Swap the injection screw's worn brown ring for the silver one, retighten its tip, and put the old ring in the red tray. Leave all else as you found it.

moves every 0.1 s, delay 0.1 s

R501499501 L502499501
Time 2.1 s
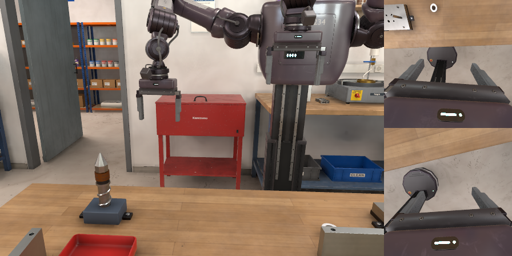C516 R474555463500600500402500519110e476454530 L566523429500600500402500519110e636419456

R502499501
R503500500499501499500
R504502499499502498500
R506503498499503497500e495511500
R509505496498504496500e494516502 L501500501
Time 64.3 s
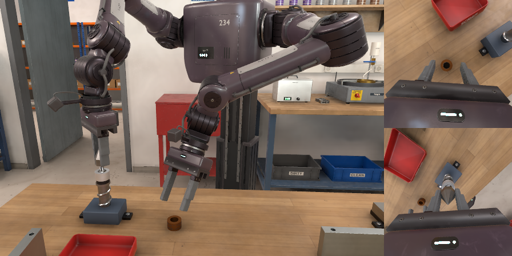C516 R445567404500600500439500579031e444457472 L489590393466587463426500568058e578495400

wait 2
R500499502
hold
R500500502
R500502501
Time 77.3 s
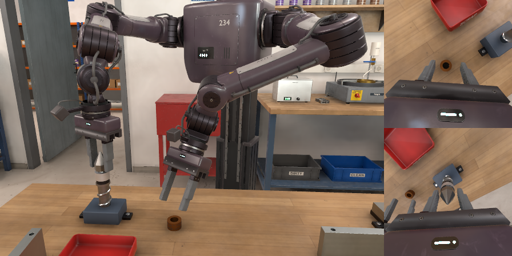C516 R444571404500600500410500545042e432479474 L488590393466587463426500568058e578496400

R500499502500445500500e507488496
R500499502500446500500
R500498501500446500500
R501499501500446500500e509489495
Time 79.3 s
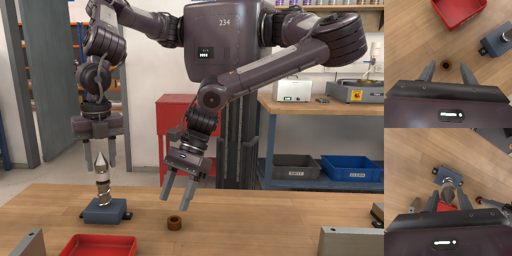C516 R444570404500600500583500555042e436469473 L488590393466587463427500568058e578495400

R500500502500446500500e503502497
R500499501500446499500
R501499501500446500500
R501499502500446500500
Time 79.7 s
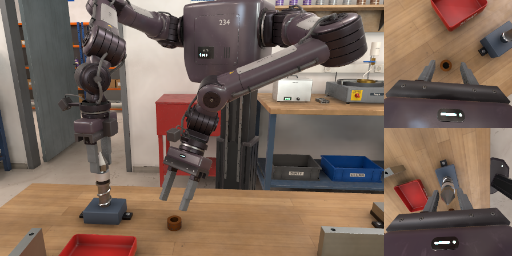C516 R444571404500600500515500599042e436468473 L488590393466587463426500568058e578495400

R500499502501451500500
R500499501500456500500
R500499501500466500500e517487494
R500499502500483500500
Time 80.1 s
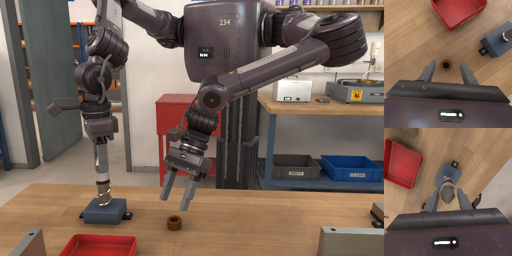C516 R445571404500600500446500584042e441462471 L488590393466587463426500568058e578495400

hold
hold
R500500502500501500460
R500500502500500500460
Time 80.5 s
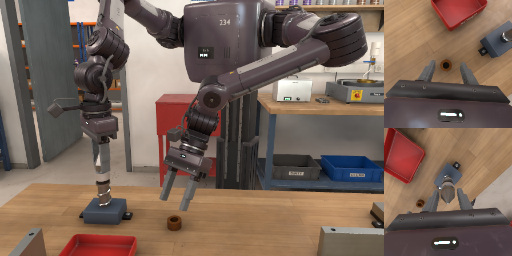C516 R444571404500600500439500579042e444459471 L488590393466587463427500568058e578495400

R500499501500500500460
hold
R500499502500501500490
R500499502500500500490
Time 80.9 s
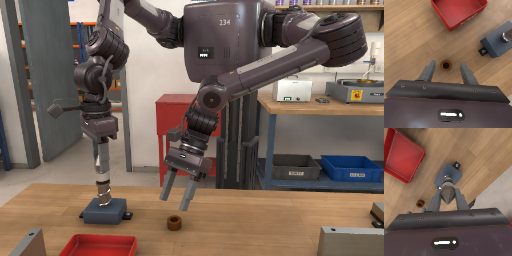C516 R445571404500600500439500579032e444459471 L488590393466587463426500568058e578495400

R500499502500500500490
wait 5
R500499502500523500500
R500499502500547500500
R500499502499554500500e488520500
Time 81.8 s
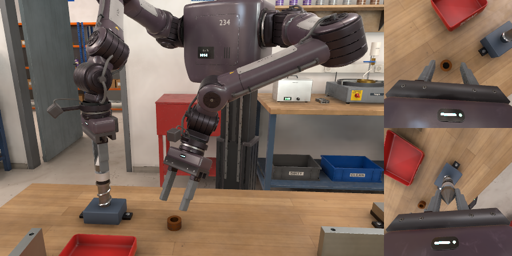C516 R445571404500600500460500592031e441462471 L488590393466587463426500568058e578495400

R500499502499554500500e485527501
R500499502500554500500
R500499502500554500500
R500499502500555500500
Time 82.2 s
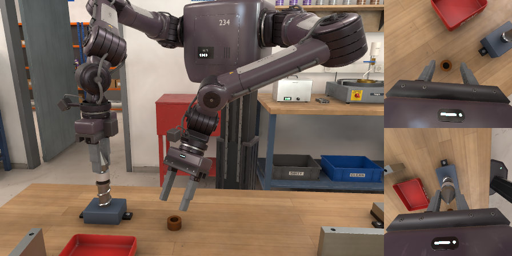C516 R445571404500600500531499595031e436469472 L488590393466587463426500568058e578495400

R500499502500555500500
R500499503500554501500
R500499503500554501500
R500499503500554501500
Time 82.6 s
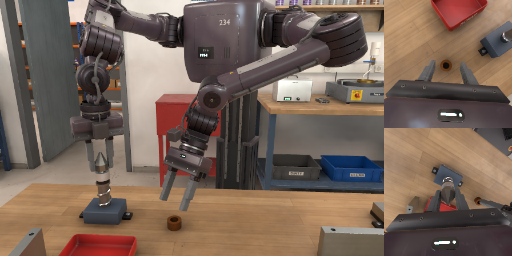C516 R444571404500600500595500530031e433477473 L488590393466587463426500568058e578495400

R500499503500554501500e503505497
R500499503500555501500e505501496
R500499503500555501500e505500496
R500499503500554501500e503503497
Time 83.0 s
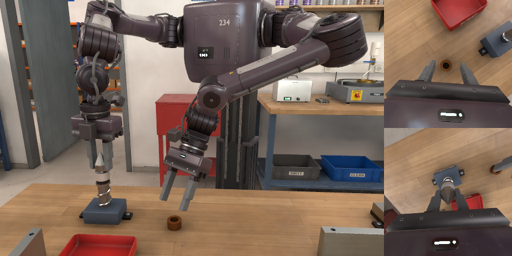C516 R444571404501600500591500459031e432478474 L488590393466587463426500568058e578496400

R500499503500554501500e503501497
R501499503500555501500e506501495
R501499503500554501500e505501496
R501499503500554500500e505500496
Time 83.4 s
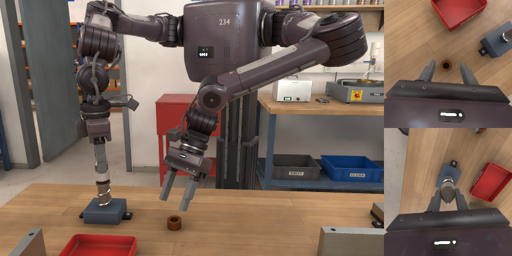C516 R444571404500600500530500405032e432478474 L488590393466587463426500568058e578495400

R501499503500554500500e506501495
R501499502500555500500e506502495
R501499502500555500500e506502495
R501499502500554500500e503502497
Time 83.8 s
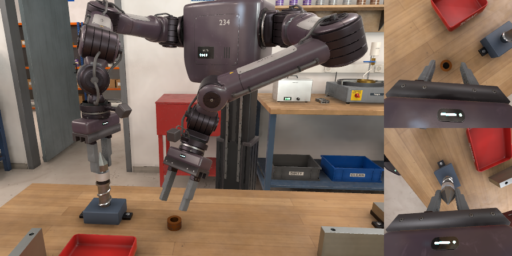C516 R444571404500600500440500420031e432478474 L488590394466587463427500568058e578496400

R500499502500554500500e503502497
R500499502500555500500e505501496
R500499502500555500500e502503498
R500499502500554500500e502502498
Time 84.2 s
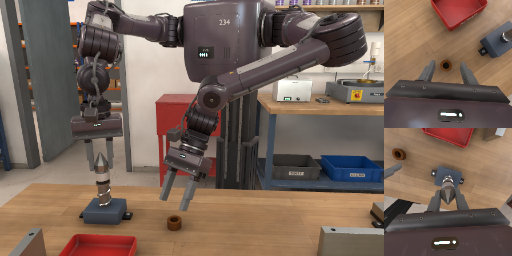C516 R444571404500600500400500490031e432478474 L488590393466587463427500568058e578496400

R500499502500554500500
R500499502500555500500e501509498
R500499502500551500511
R500499502500531500500
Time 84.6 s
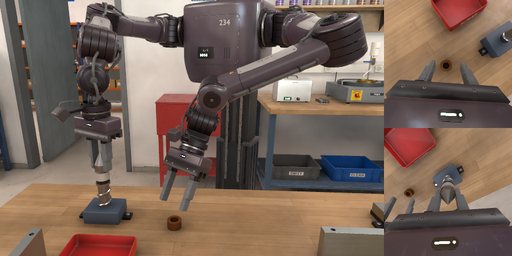C516 R445571404500600500425500567031e432481474 L488590393466587463426500568058e578495400

R500499502500511500500
hold
R501499502500496500500
R501499502500476500500
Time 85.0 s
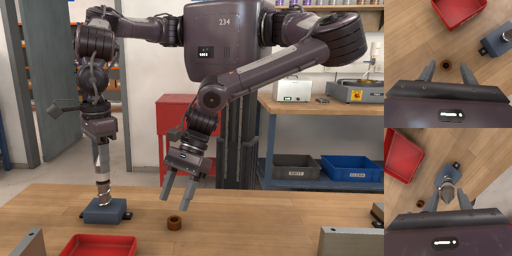C516 R444571404500600501439500579042e432482474 L488590393466587463426500568058e578495400

R501499501500456500500
R501499501500447500500e506489496
R501499502500445500500
R500499502500446500500
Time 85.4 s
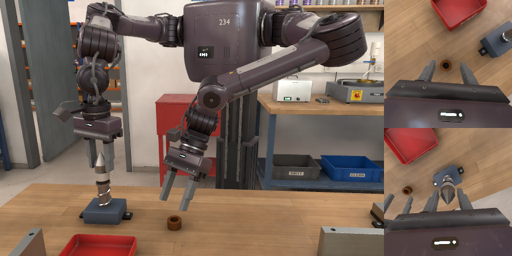C516 R444571404500600501406500535042e433478473 L488590393466587463427500568058e578495400

R500500501500446500500e507489496
R500499501500446500500
R500499502500445500500
R500499502500445500500
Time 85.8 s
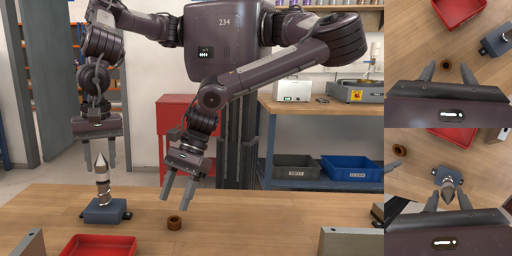C516 R444571404500600500417500445042e435472473 L488590393466587463426500568058e578495400

R500499502500446500500
R501499502500446500500e504500497
R501499501500446500500e501506498
R500500502500446499500e501505498
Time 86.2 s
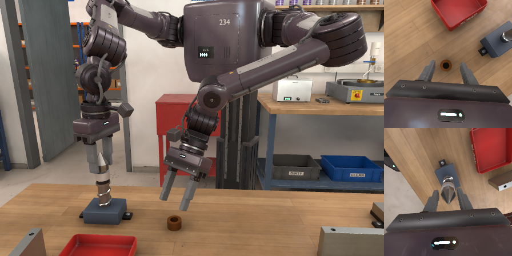C516 R445571404500600500475500403042e436469473 L488590393466587463427500568058e578495400

R500499502500445500500e503502497
R500499502500445500500e503502497
R500499501500446500500e503503497
R500500501500446500500e503503497
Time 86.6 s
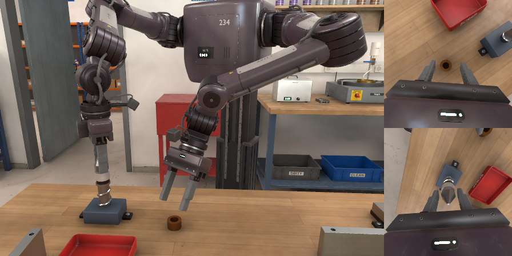C516 R444571404500600500564500423042e436470473 L488590393466587463426500568058e578495400

R501500502500445500500e503503497
R501499502500445500500e502502498
R500499502500446500500e503500498
R500499501500446500500e503503497
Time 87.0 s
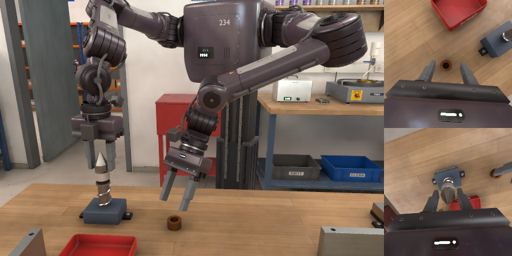C516 R445571404500600500599500486042e436470473 L488590393466587463426500568058e578495400

R501499501500445500500e503503497
R500499502500446500500e503502497
R500499502500446499500e503502497
R500499502500446499500e502504497
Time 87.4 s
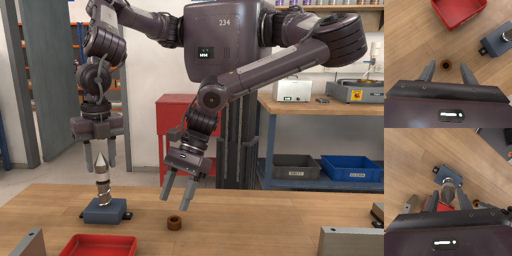C516 R444571404499600500577500564042e436469473 L488590393466587463426500568058e578496400

R500499502500445500500
R501500502500445500500
R501499501500446500500
R500499501500451500500
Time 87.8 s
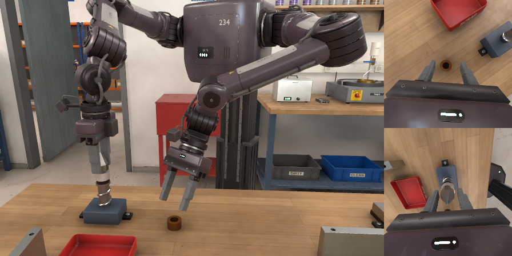C516 R444571404500600500494500600042e438465472 L488590393466587463426500568058e578495400

R500499501500456500500e513489495
R500499502500466500500e517486494
R500499502500484500500
R500499502500496500500
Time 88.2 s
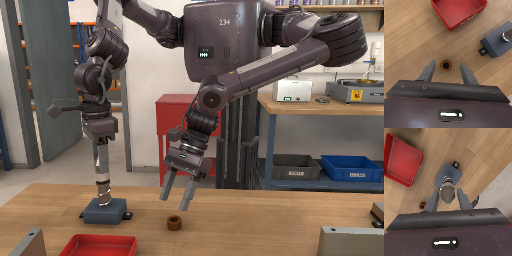C516 R444571404500600501439500580042e444459471 L488590393466587463426500568058e578495400

hold
R500499501500501500460
R500499501500501500460
R500499502500500500460
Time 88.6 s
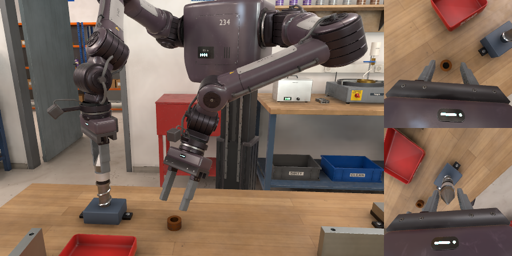C516 R444571404500600501439500579042e444460471 L488590393466587463427500568058e578495400

hold
hold
R500499502500500500490
R500499502500500500490
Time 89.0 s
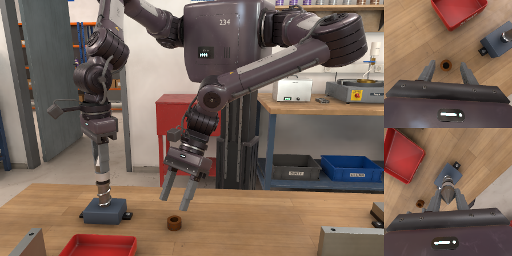C516 R445571404500600501439500579032e444460471 L488590393466587463426500568058e578495400

R500499502500501500490
hold
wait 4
R500500502499523500500
R500500502499546500500
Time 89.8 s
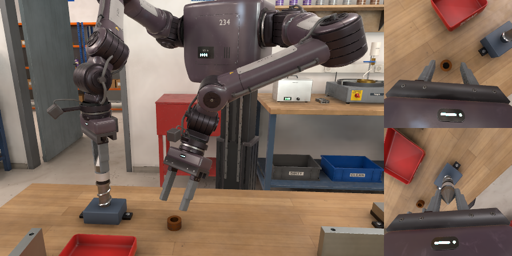C516 R445571404500600500443500582032e442460471 L488590393466587463426500568058e578495400

R500500502500553500500e489520500
R500500502500554500500e486527501
R500500502499554500500
R500500502499554500500
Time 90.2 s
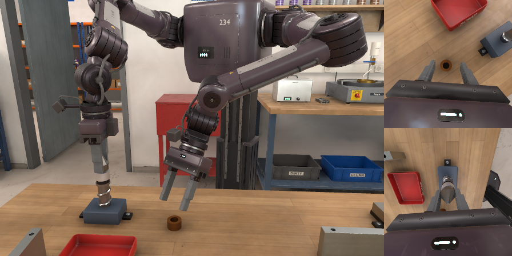C516 R445571404500600500521500598032e436469472 L488590393466587463426500568058e578495400

R500500502500554500500
R500500502500554500500
R500500502499554501500
R500500502500554501500
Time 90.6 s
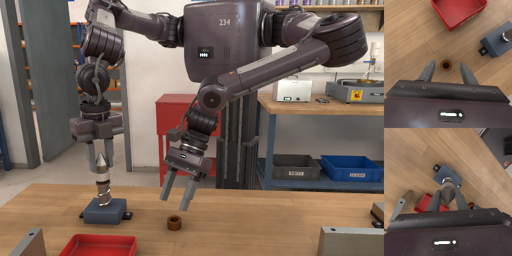C516 R444571404500600500586500550032e433475473 L488590393466587463426500568058e578495400

R500500503500554501500
R500500503500554501500e503505497
R500500503500554501500
R500500503500554501500e505501496
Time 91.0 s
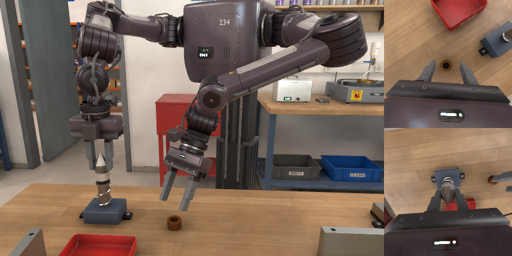C516 R444571404501600500595500470032e432479474 L488590393466587463426500568058e578495400

R500500503500554501500e505499496
R500500503500554501500e505499496
R500500503500554501500
R500500503500554501500e503504497
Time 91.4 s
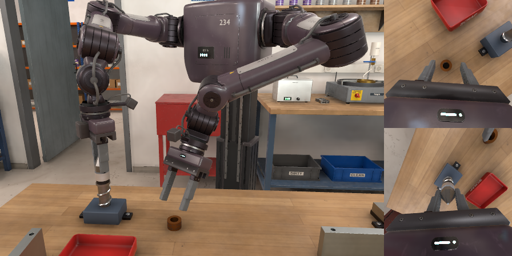C516 R444571404500600500542500409032e432479474 L488590393466587463426500568058e578496400

R500500503501554500500e506499495
R500500502500554500500e505500496
R500500502500554500500e505501496
R500500502500554500500e505500496
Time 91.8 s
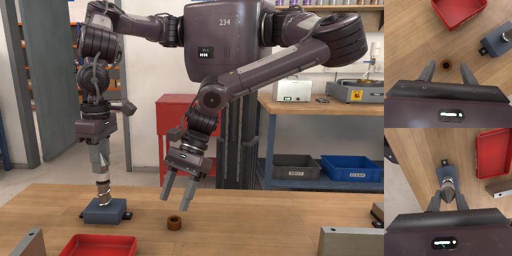C516 R444571404500600500471500404032e432478474 L488590393466587463426500568058e578496400

R500500502500554500500
R500500502500554500500e503503497
R500500502500555500500e505498496
R500500502500554500500e503502497
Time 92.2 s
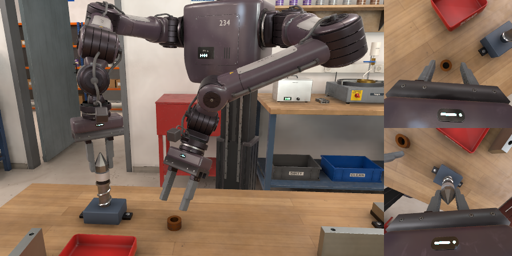C516 R444571404500600500410500457032e432478474 L488590393466587463426500568058e578496400

R500500502500554500500e502502498
R500500502500554500500
R500500502500554500500e501510498
R500500502500553500500
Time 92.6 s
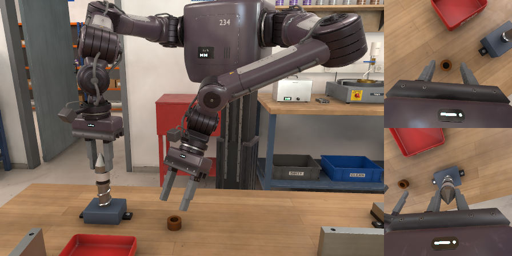C516 R444571404500600500412500547032e432480474 L488590393466587463427500568058e578495400

R500500502500544500500
R500500502500533500500
R500500502500519500500
hold
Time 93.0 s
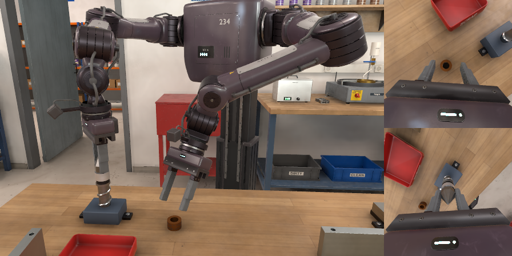C516 R444571404500600500452500588032e432483474 L488590393466587463426500568058e578495400

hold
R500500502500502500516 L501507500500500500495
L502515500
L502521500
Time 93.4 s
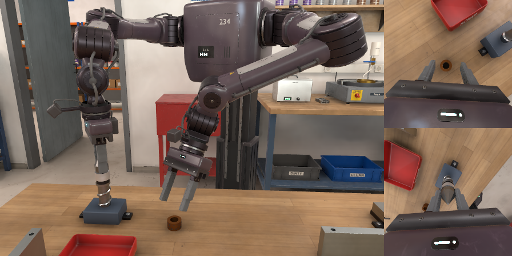C516 R444571404500600500454500589032e432483474 L489592393467587464426500568058e578497400

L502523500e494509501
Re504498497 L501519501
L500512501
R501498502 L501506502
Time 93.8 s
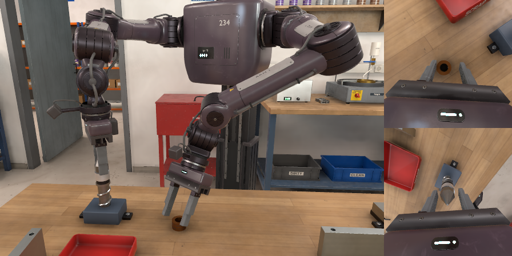C516 R444572404500600500455500589048e432483474 L489601393467587463426500568053e576500401

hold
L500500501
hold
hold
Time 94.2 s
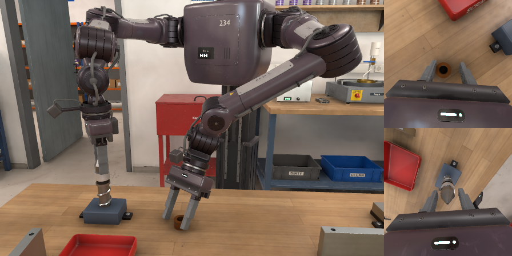C516 R444571404500600500455500589048e432483474 L489602393466587463426500568053e576501401

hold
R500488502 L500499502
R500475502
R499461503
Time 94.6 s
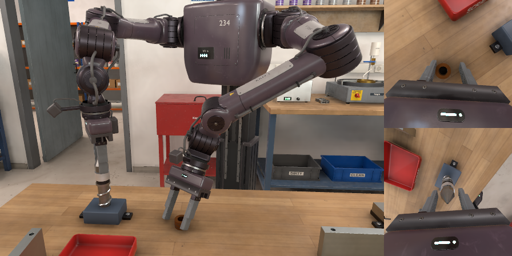C516 R444568404500600500455500589048e431480475 L489603393467587463426500568053e576501401

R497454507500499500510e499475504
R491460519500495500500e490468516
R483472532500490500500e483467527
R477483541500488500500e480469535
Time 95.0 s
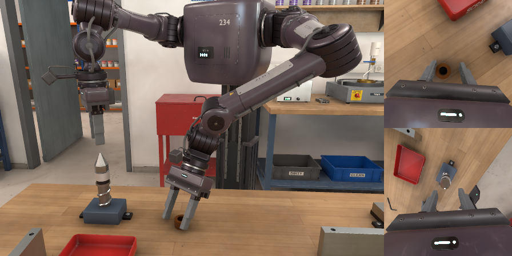C516 R442552407500600500452500588052e428470479 L489602393466587464427500568053e576501401

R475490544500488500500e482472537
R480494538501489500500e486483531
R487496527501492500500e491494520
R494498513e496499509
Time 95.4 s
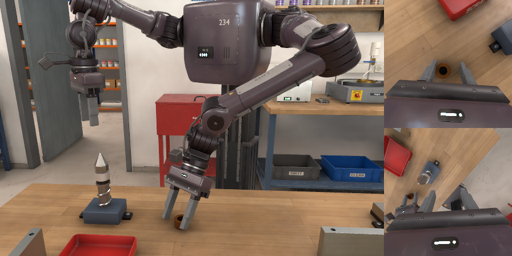C516 R432547425500600500437500578058e419459495 L489602393466587463427500568053e576501401

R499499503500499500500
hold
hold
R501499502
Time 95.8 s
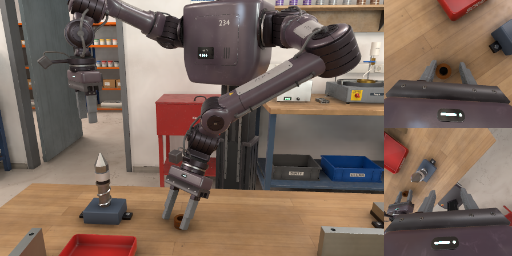C516 R430546427500600500434500575058e418458499 L489603393466587463426500568053e576501401

hold
L501494501500500500505
L501486501
L501478501
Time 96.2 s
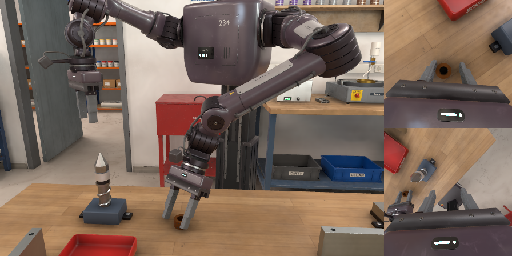C516 R430546428500600500434500575058e418458499 L489601393466587464427500568053e577500401

L503471501e505486498
L507474502e507486498
L511486504
L511496504
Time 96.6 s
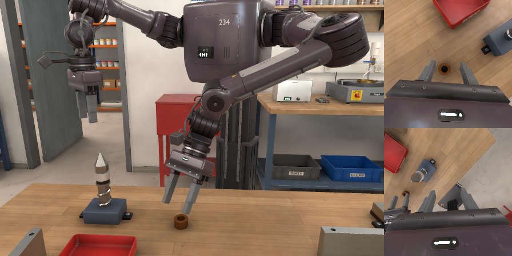C516 R430546428500600500434500575058e418458499 L490591393466587463427500568058e580495400

hold
L501499501
hold
hold
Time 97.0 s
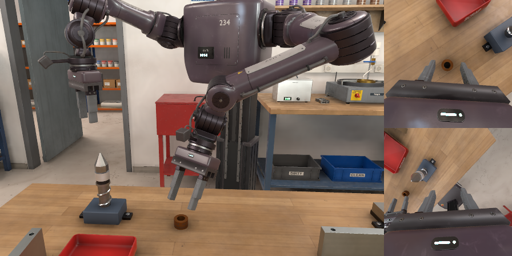C516 R430546428500600500434500575058e418458499 L493590394466587464426500568058e582495400

L501507501500500500495
L501515501
L501521500
L501523500
